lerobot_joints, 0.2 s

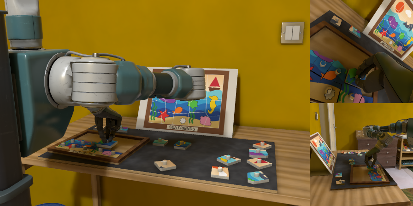R joints 81 28 -97 132 43 -103 112, 413 -1 58, 0 0 -100, 98 -19 0, 6, tips 15 35 124, 23 57 125, 6 55 125, -10 43 56, -22 41 51. Torso joints 603. Base. Camera -539 -505 432, 92 31 -23, 31 -95 -2
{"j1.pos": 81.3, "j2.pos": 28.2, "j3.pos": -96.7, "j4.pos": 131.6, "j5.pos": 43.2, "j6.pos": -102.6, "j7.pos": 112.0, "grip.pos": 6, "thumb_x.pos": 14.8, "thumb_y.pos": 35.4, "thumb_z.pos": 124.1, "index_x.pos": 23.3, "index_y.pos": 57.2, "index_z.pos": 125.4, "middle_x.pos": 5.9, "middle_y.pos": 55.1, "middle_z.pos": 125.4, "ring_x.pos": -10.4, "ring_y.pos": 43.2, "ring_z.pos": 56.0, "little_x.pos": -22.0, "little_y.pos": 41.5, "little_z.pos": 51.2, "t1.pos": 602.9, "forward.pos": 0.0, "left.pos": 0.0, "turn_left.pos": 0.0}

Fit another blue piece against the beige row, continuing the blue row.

{"j1.pos": 81.1, "j2.pos": 28.7, "j3.pos": -96.8, "j4.pos": 131.6, "j5.pos": 42.9, "j6.pos": -102.3, "j7.pos": 111.9, "grip.pos": 0, "thumb_x.pos": 15.1, "thumb_y.pos": 43.2, "thumb_z.pos": 121.8, "index_x.pos": 22.3, "index_y.pos": 52.5, "index_z.pos": 123.6, "middle_x.pos": 5.9, "middle_y.pos": 51.4, "middle_z.pos": 123.4, "ring_x.pos": -10.7, "ring_y.pos": 42.7, "ring_z.pos": 55.6, "little_x.pos": -21.6, "little_y.pos": 41.5, "little_z.pos": 51.2, "t1.pos": 602.9, "forward.pos": -0.1, "left.pos": 0.1, "turn_left.pos": 0.0}
